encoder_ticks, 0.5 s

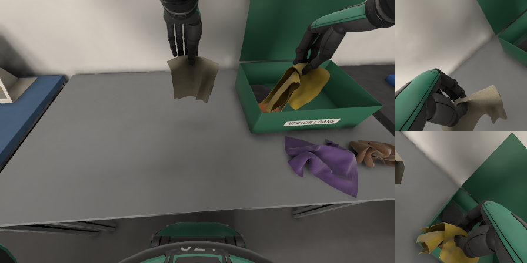R joints 85 75 -54 123 79 -81 36, 471 -251 274, 0 0 -100, 98 19 0, 0, tips 14 42 122, 21 57 125, 4 58 125, -13 53 122, -28 55 109. L joints 118 30 -92 106 72 -85 77, 513 16 273, 1 1 -100, -100 1 -1, 0, tips 14 -42 122, 21 -57 125, 4 -57 125, -13 -54 122, -28 -55 109. Torso joints 232. Base. Head 0 46. Camera 139 1 473, 59 0 -81, 0 -100 0
3014,2901,1437,3448,2942,1122,2453,0,14,42,122,21,57,125,4,58,125,-13,53,122,-28,55,109,3390,2384,1004,3251,2871,1086,2919,0,14,-42,122,21,-57,125,4,-57,125,-13,-54,122,-28,-55,109,232,0,0,2048,2048,2568

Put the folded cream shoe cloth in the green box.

3014,2901,1437,3448,2942,1121,2454,0,17,50,120,20,51,123,4,56,123,-13,54,122,-28,56,109,3390,2385,1005,3251,2872,1086,2919,0,17,-49,120,21,-52,123,4,-55,124,-13,-54,122,-28,-56,109,232,19,-143,2036,2048,2567
